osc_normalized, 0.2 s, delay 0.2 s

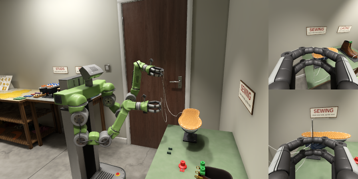R 615 40 1032, 98 18 0, 18 -98 0, 0, tips 18 -7 130, 18 6 130, -18 5 131, -18 -6 130. L 574 231 1239, 93 -30 -22, -30 -95 1, 0, tips 18 6 132, 18 -5 133, -18 -5 133, -18 6 133. Base. Camera 890 -1037 1444, -40 89 -24, 92 40 -5

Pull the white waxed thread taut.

[0.000, 0.000, 0.000, 0.000, 0.000, 0.000, 1.00, 0.000, 0.000, 0.000, 0.000, 0.000, 0.000, 0.000, 0.000, 0.000, 0.000, 0.000, 0.000, 0.018, 0.000, -0.293, 0.116, 0.246, -0.022, 0.94, 0.000, 0.085, 0.018, 0.000, -0.103, 0.015, 0.000, -0.105, 0.018, 0.000, 0.100, 0.019, 0.000, 0.000, 0.000]
